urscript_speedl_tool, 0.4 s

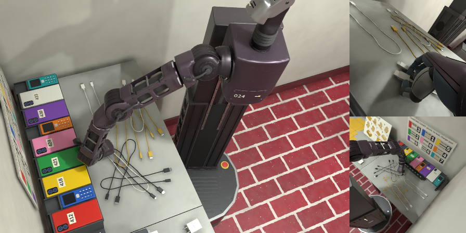R -124 1451 720, -19 96 20, 74 1 67, 5, tips 15 27 90, 16 51 91, 5 37 59, -8 34 53, -17 33 48. Base. Camera 1450, 11 84 53, 99 -12 0

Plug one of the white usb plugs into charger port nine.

speedl(in_tool([0.005, 0.002, -0.013, -0.01, 0.24, 0.00]), a=5)
rq_move(255)
set_thumb([0.000, 0.003, -0.001])
set_index([0.000, -0.005, -0.001])
set_middle([0.000, 0.000, -0.004])
set_ring([0.000, 0.000, -0.004])
set_little([0.000, 0.000, -0.003])
set_base([0.000, 0.000, 0.000])
